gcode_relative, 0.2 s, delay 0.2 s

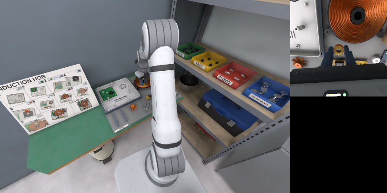R 579 -135 81, -1 0 -100, 27 -96 0, 26. Base. Camera -5 117 648, 60 -27 -75, -41 -91 0

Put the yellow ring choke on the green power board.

G91 G1 X14.6 Y43.9 Z0.4 A0.1 B-0.1 C6.3 S14.9
